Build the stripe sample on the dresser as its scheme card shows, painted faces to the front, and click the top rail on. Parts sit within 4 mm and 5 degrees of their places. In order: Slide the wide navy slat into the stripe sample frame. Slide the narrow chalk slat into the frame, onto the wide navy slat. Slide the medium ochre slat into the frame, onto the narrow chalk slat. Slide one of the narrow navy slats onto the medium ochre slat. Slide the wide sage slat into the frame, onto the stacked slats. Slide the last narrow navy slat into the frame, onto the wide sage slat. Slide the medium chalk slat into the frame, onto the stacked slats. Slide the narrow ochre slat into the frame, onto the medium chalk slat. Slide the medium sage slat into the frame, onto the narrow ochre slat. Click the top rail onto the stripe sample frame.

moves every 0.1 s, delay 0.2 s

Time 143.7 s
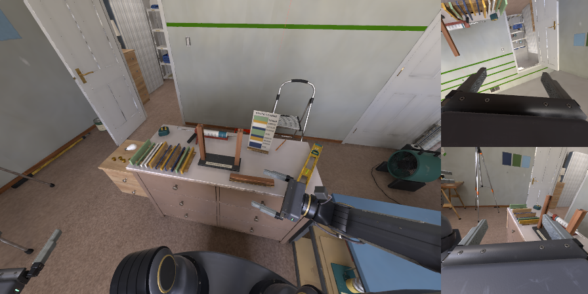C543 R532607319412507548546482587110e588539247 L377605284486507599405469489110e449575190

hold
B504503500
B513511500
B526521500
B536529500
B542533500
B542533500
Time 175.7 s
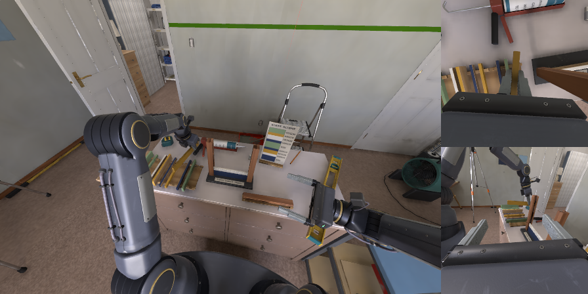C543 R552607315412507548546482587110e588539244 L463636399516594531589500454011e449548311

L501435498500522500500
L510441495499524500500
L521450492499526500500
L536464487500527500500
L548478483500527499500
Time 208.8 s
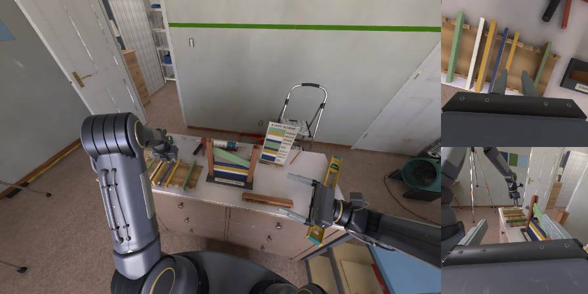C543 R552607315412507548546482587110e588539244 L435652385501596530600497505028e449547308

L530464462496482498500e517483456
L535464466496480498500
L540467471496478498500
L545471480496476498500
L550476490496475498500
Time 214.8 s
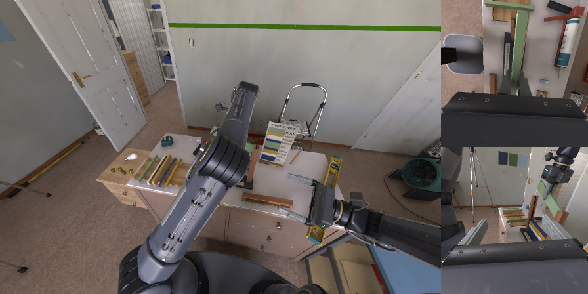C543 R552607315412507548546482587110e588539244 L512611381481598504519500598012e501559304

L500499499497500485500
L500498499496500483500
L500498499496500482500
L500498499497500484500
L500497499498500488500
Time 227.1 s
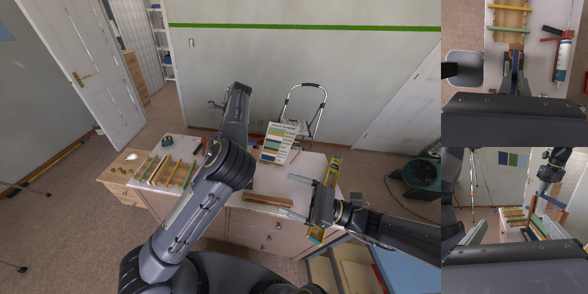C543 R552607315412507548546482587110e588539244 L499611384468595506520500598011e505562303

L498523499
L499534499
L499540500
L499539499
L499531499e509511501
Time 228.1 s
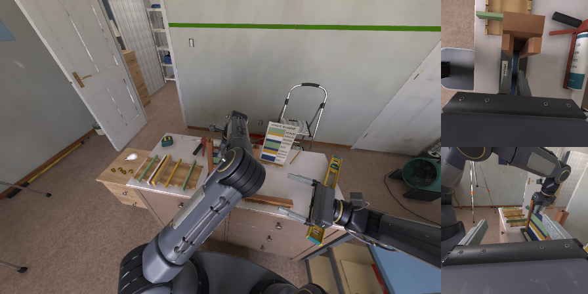C543 R552607315412507548546482587110e588539244 L499639384469595506519500598011e512569303

hold
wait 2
L499490499
L499479498
L498470494
L497468488
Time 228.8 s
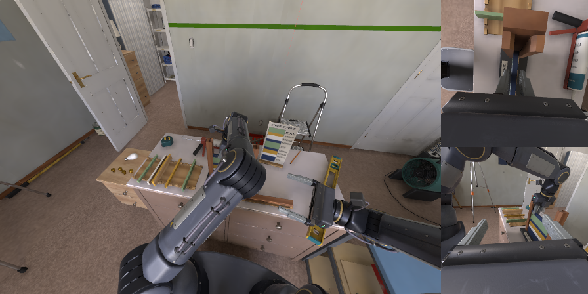C543 R552607315412507548546482587110e588539244 L499639384468595507520500598019e512569303

L493474472
L489484457e500477460
L482490449500503500500e497475453
L474495454500506500500e490475456
L461504471500512500500
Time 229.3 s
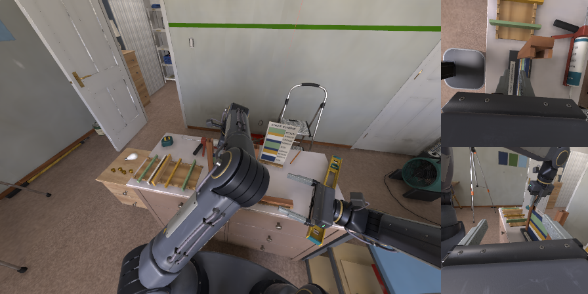C543 R552607315412507548546482587110e588539244 L497626373469595507520499598019e510559291

L450513490500518501500
L445519505500522501500
L442522512500525501500
L441523516501526501500
L443523519501526500500
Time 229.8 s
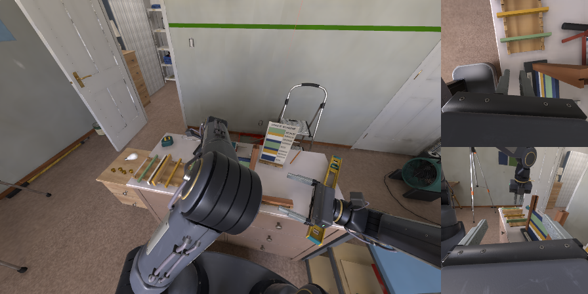C543 R552607315412507548546482587110e588539244 L476629362471595515544499590019e499546280

L445524524501526500500
L448524527501526501500
L451524530501526501500
L454523531501526500500
L456523533501526500500e449516535
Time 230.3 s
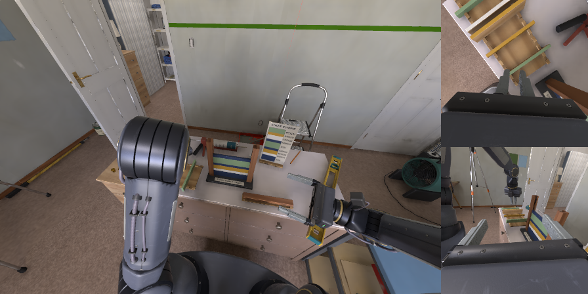C543 R552607315412507548546482587110e588539244 L447643373481594528581499559019e473541295

L457524535502525500500e452522534
L458525536502526500500
L456526536501527500500
L460523532501524500500
L465521528501521500500
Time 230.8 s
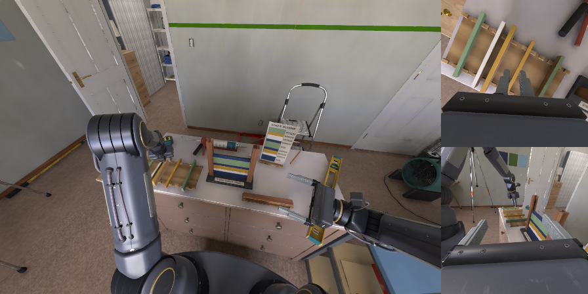C543 R552607315412507548546482587110e588539244 L423656391495594535599499515019e445551313

L476515521501516500500
L485510513501510500500
L493505506501505500500
L498501502
L500499500
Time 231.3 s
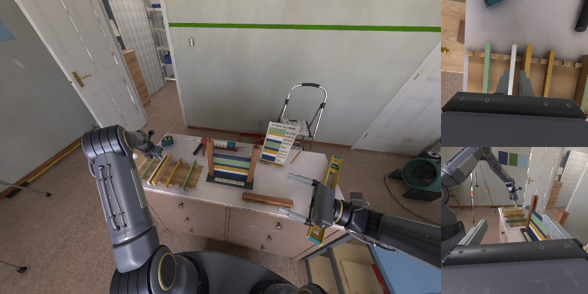C543 R552607315412507548546482587110e588539244 L407666404507593535598500481019e427566323

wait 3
L501499499
L502499499
L502499499
hold
hold
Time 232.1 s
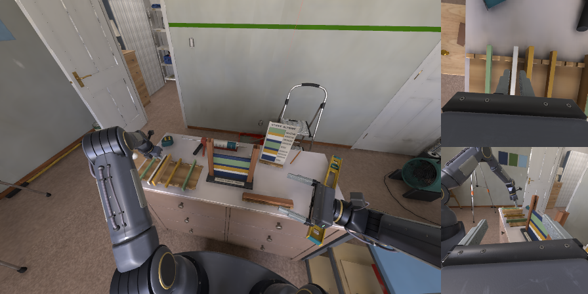C543 R552607315412507548546482587110e588539244 L407666405508593536598500480019e426567323

L501505501
L501511504
L501517506
L501519508
L502520507
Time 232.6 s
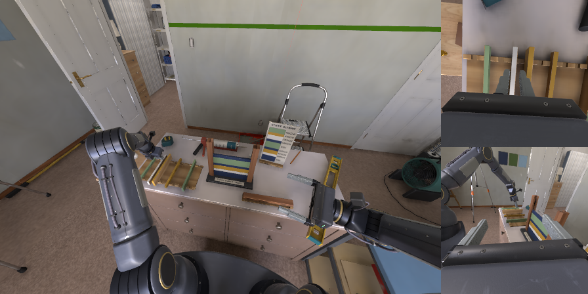C543 R552607315412507548546482587110e588539244 L407670406508593535598500480019e426569325

L501519507
L501515505
L501511504501500500481
L501505501
hold
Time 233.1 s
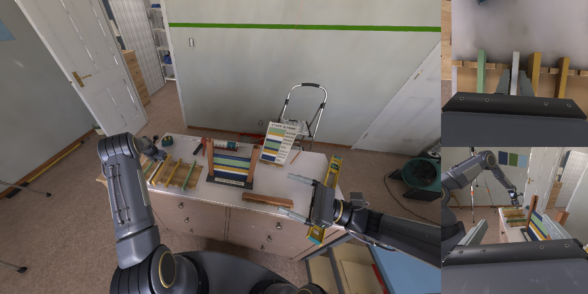C543 R552607315412507548546482587110e588539244 L408680410508593535598500480019e426577330

hold
hold
hold
L500497499
L500490499
L501480499
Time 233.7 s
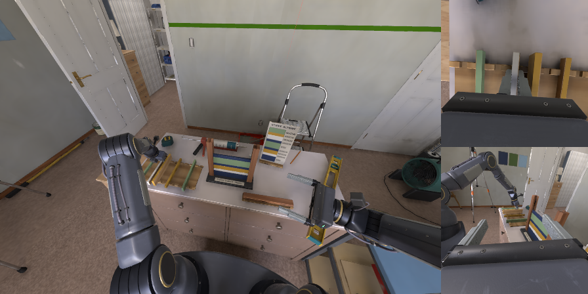C543 R552607315412507548546482587110e588539244 L408681410508593536598500480011e425578330

L502466499
L504455498500498500500
L513448495499493500500
L524445493499489500500
L530445491500486501500
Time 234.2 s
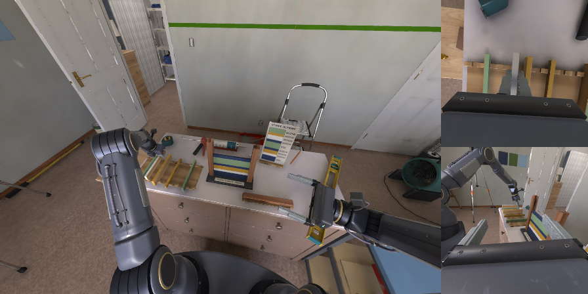C543 R552607315412507548546482587110e588539244 L409665410507593536598500482011e428571326

L532447490500484500500
L534447490500483500500e537472479
L534447490499483500500
L534447490500483500500
L533447490500483500500
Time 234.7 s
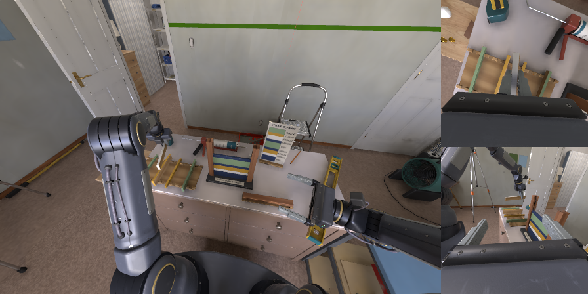C543 R552607315412507548546482587110e588539244 L426636406496593537600500510011e444552315

L534449489500482500500
L536452489499481500500
L542456488499479500500
L546463486500477500500
L549474485500475500500
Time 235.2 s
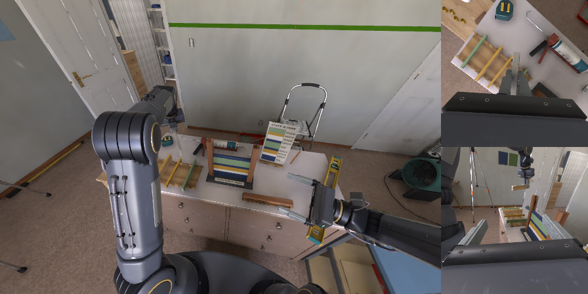C543 R552607315412507548546482587110e588539244 L444609400485593533591500542011e459544304

L551483484500474500500
L553495483500474500500e544511500
L553505483500474500500
L551512483500474500500
L549514484500475499500
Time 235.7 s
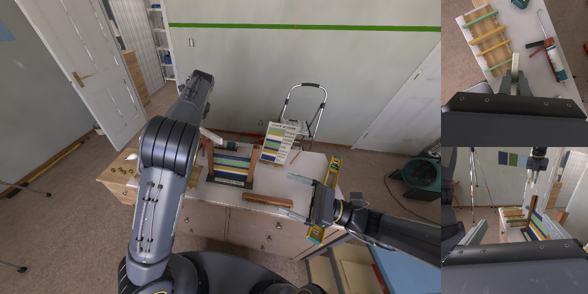C543 R552607315412507548546482587110e588539244 L472600392471593523562500578011e479545301

L544514485500478499500
L537512487500481500500
L526508490500486500500
L517505494500491499500
L507502497500495499500
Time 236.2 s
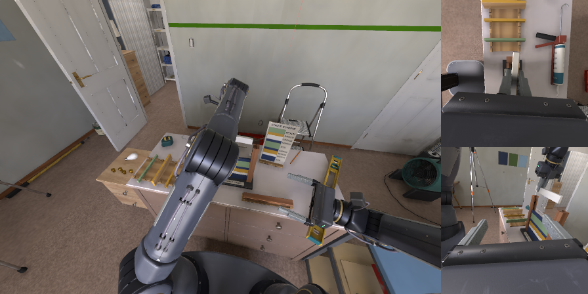C543 R552607315412507548546482587110e587539244 L495607385464593510526500597011e496555303

hold
hold
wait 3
L497499499
hold
hold
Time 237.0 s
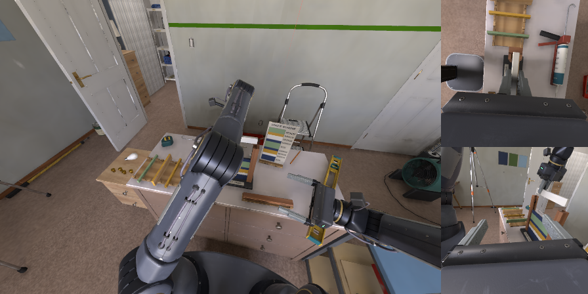C543 R552607315412507548546482587110e588539244 L498608384464593507520500598011e499558304

hold
L499506499
L499512499500501499500
L499515499
L499513499
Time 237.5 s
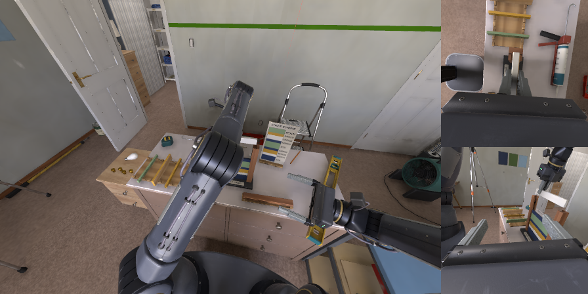C543 R552607315412507548546482587110e588539244 L498610384464593507520500598011e499557304

L499515499
L499518499
L498527499
L499533499
L499532499
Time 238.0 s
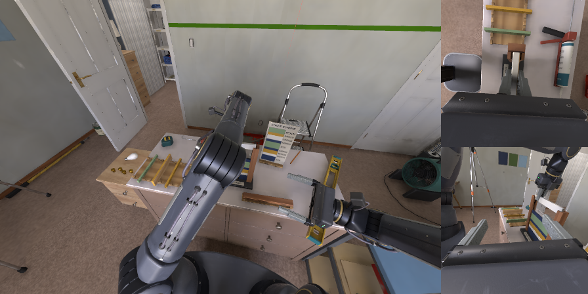C543 R552607315412507548546482587110e588539244 L498619384465593508521500598011e500558304

L499527499
L499520499
L499513499500500500510
L499507499500500500508
hold
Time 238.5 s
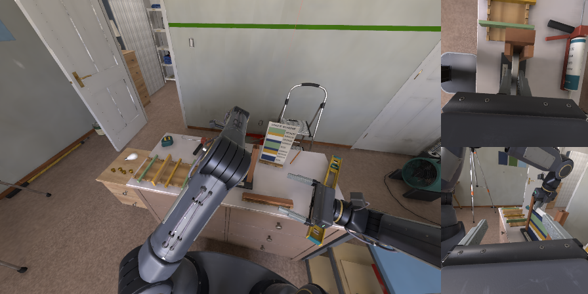C543 R552607315412507548546482587110e587539244 L498634384464593508520500598011e503561305

L499500499
hold
hold
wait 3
L498491499
L499480499e499497498
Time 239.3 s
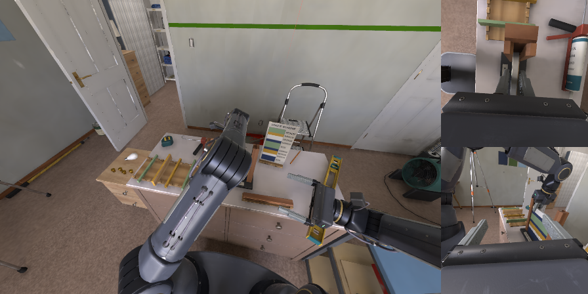C543 R552607315412507548546482587110e588539244 L498635384464593507520500598019e503562305

L499468499e497495497
L499459499
L496449500500501500500
L492445501500504500500
L482451503499510500500
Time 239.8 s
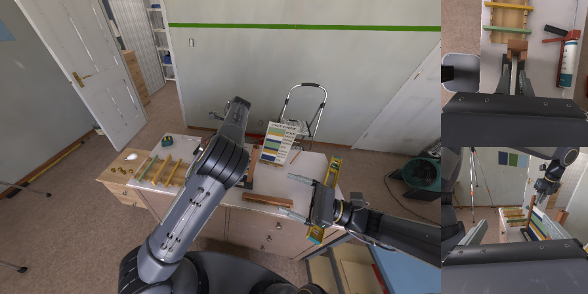C543 R552607315412507548546482587110e587539244 L498620384464593508521500598019e502559303

L473464505499517500500
L466479507499522500500
L463492508500524499500
L461506509500525499500
L461518509500525500500
